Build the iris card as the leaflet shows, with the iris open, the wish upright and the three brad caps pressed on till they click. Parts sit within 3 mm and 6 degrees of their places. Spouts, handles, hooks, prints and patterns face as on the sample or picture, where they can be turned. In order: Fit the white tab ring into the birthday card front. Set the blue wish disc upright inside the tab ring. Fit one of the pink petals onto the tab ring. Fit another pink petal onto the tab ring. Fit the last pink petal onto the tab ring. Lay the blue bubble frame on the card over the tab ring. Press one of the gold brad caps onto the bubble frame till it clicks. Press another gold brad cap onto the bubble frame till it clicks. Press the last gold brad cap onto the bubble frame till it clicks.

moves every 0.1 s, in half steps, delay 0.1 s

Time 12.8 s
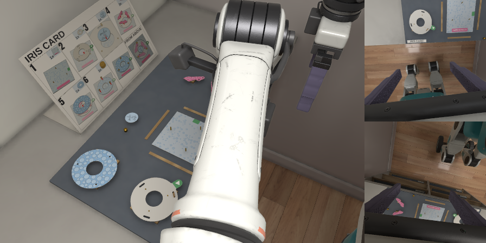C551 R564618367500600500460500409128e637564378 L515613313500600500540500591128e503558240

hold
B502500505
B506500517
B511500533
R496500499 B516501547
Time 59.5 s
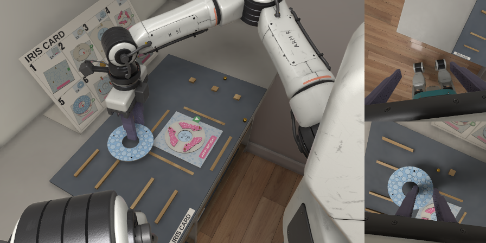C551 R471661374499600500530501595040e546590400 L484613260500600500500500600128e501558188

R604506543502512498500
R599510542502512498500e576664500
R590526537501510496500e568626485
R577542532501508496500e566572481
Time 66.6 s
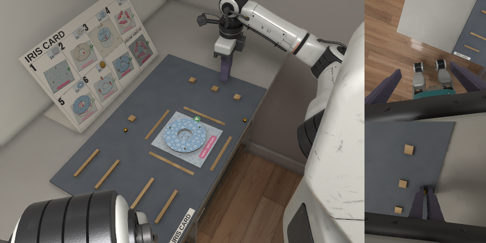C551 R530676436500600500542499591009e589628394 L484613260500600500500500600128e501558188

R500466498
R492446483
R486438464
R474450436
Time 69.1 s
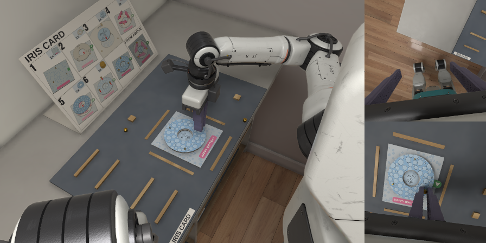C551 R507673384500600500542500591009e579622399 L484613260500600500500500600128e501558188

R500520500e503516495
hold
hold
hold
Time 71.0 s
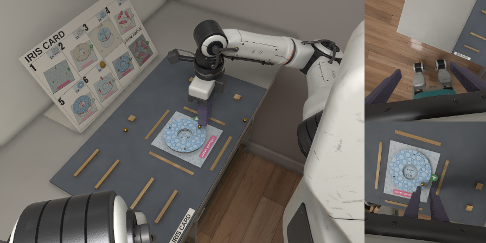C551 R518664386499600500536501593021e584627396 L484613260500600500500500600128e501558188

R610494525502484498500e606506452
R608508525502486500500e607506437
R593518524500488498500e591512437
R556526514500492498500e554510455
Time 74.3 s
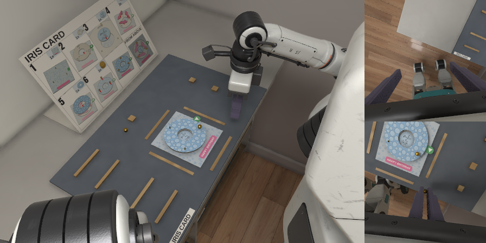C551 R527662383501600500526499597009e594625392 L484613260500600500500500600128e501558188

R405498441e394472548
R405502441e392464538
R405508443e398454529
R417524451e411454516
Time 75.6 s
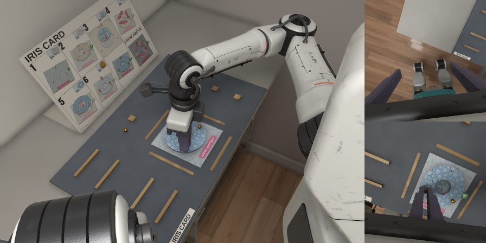C551 R497671365500600500526500597009e562611402 L484613260500600500500500600128e501558188

R500506500
R500508502
R500512502
R500516500
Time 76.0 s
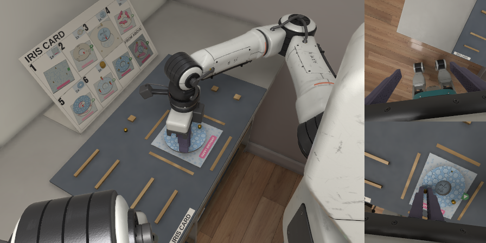C551 R497672365500600500526500597009e562611402 L484613260500600500500500600128e501558188

R500516500
R500518500
R500520500
hold
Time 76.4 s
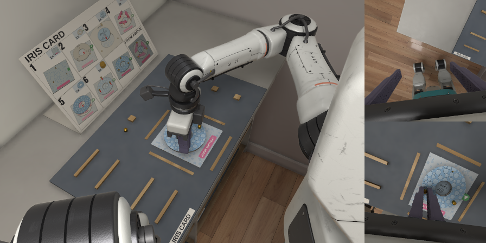C551 R497673365500600501526500597009e562611402 L484613260500600500500500600128e501558188

hold
R500510500500500498512
R500502500
R500500500
hold
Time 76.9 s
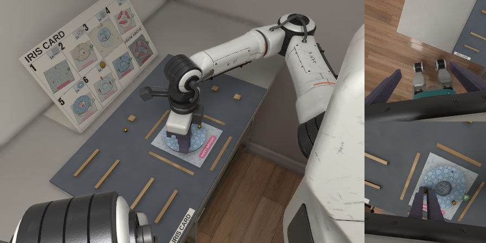C551 R497673365501600501526499597009e561611402 L483613260500600500500500600128e501559188

hold
hold
hold
hold
R500486500
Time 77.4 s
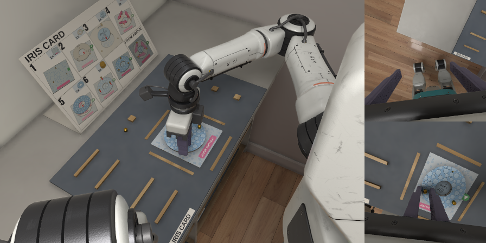C551 R497673365500600500526499597021e561611402 L484613260500600500500500600128e501558188

R496470501500498500500
R477456509500496500500
R455452520500494500500
R431466530500492500500
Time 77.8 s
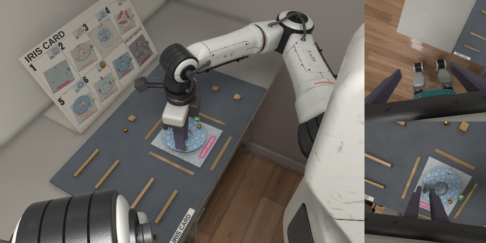C551 R492665367500600500523500597021e557607403 L484613260500600500500500600128e501558188

R414482536500490500500
R408494539500490500500
R407500541500490502500
R406504539500488502500e433444476
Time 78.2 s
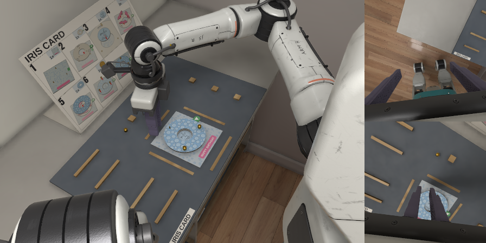C551 R472662376501600500516500599021e543595400 L483613260500600500500500600128e501558188

R410510538500488502500e430444468
R421520534500492502500e435458467
R440530526500494502500e449478472
R467532516e470492484
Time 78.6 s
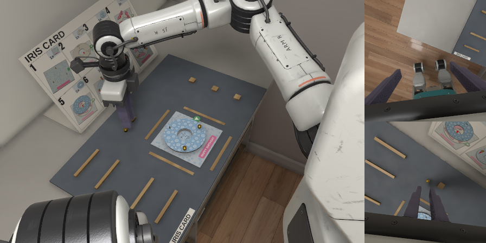C551 R455667383501600500509500600021e529586393 L483613260500600500500500600128e501558188

R491526506e489498494
R500514502
hold
R500502500
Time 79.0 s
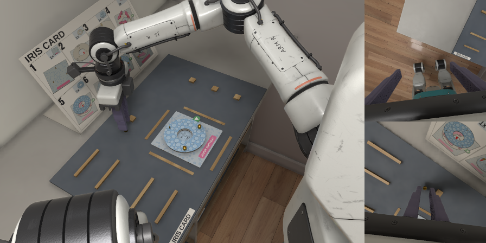C551 R454669384500600500509500600021e527586392 L484613260500600500500500600128e501558188

hold
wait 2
R500516500e493496495
R500530498e490492492
R500530498
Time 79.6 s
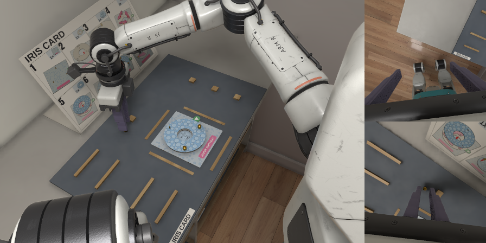C551 R455672384500600500509500600021e526585391 L484613260500600500500500600128e501559188

R500522500
R500512500
hold
hold
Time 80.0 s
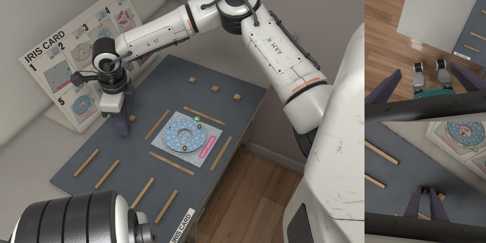C551 R454676383500600500509500600021e525585391 L483613260500600500500500600128e501558188

hold
R500500500500500500479
hold
hold
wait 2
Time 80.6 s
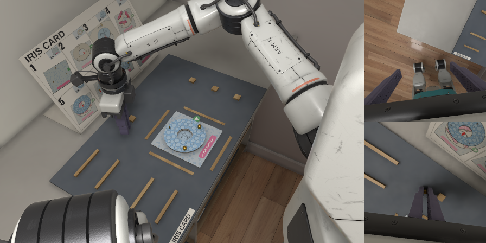C551 R454676383500600500509500600009e525585391 L484613260500600500500500600128e501558188

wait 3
R500480500
R506460501
R535446500
R568448501
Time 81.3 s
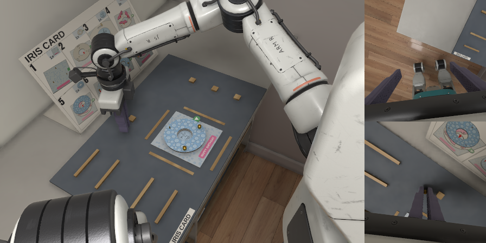C551 R456670383500600500509500600009e530583393 L483613260500600500500500600128e501559188

R597466503
R611490502e606580546
R607512501
R592526500
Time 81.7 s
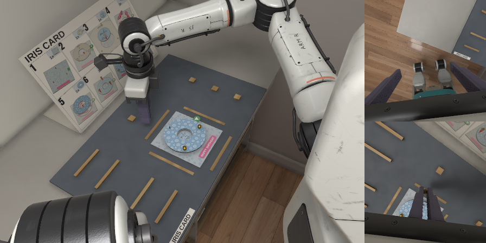C551 R479665384498600500508500600009e553600402 L484613260500600500500500600128e501558188

R555534500
R521532502
R504520501
hold
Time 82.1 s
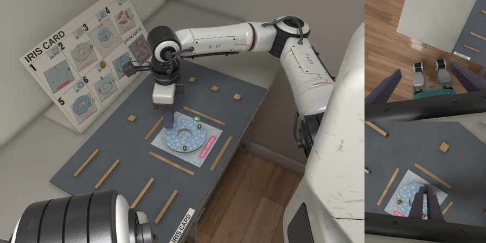C551 R486671383500600500508500600009e558612402 L483613260500600500500500600128e501558188

hold
hold
R500502500
R500506500
R500508500
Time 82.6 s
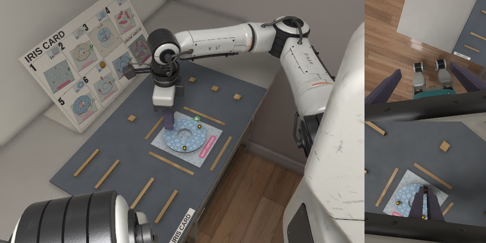C551 R486671383500600500508500600009e558612402 L484613260500600500500500600128e501558188

R500508500
R500512500
R500516500
R500516500
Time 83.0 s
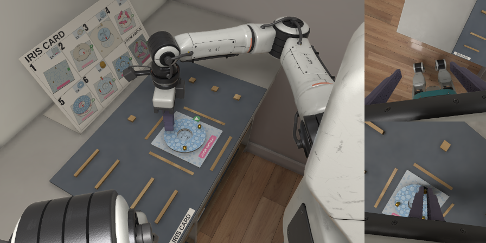C551 R486673383500600500509500600009e558613402 L484613260500600500500500600128e501558188

R500520500
R500520500
hold
hold
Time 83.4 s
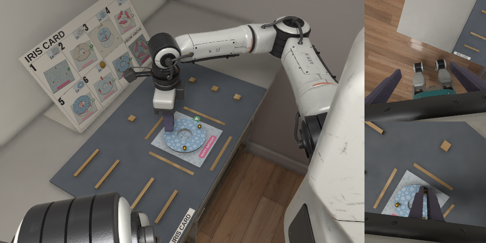C551 R486673383500600500508500600009e558612402 L484613260500600500500500600128e501558188

R500510500500500500512
R500502500
R500500500
hold
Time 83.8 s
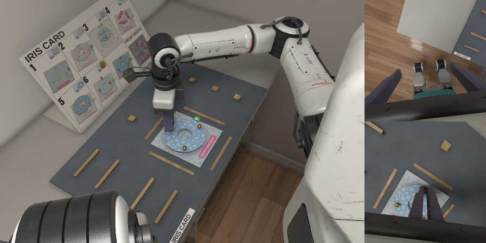C551 R486673383500600500508500600020e558613402 L483613260500600500500500600128e501559188

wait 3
R500500500
hold
hold
R500488500500500500540
R500472500500500500540
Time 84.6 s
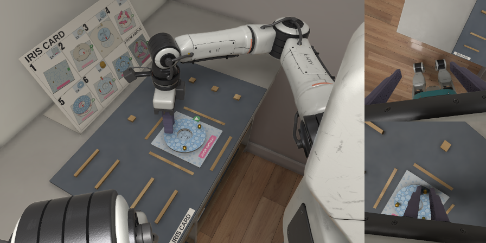C551 R486673383500600500508500600021e558613402 L484613260500600500500500600128e501558188

R503448497500500500540
R507432496500500498540
R515426493500500500540
R518430490500500500540
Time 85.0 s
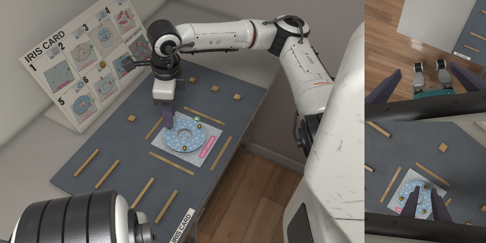C551 R488659383500600500508500600061e558611402 L483613260500600500500500600128e501558188

R516448490500500498540
R511468494500500498540
R505484497500500500540
R504496499500500500530
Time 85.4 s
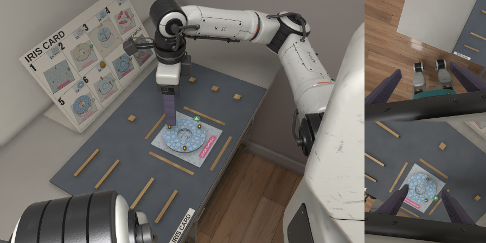C551 R490651381500600500508500600109e557610402 L483613260500600500500500600128e501558188

hold
hold
hold
hold
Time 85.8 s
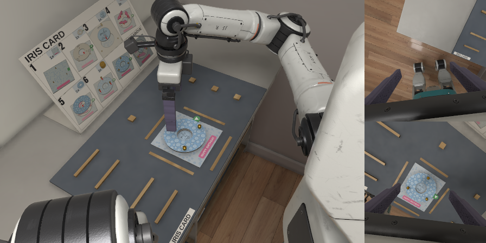C551 R490651381500600500508500600128e557610402 L484613260500600500500500600128e501558188

hold
hold
hold
hold
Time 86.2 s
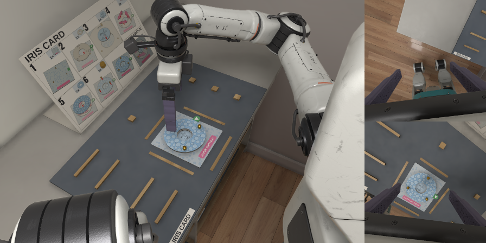C551 R490651381500600500508500600128e557610402 L484613260500600500500500600128e501558188

hold
hold
hold
hold
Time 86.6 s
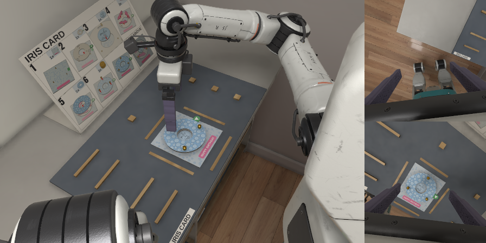C551 R490651381500600500508500600128e557610402 L484613260500600500500500600128e501558188

done
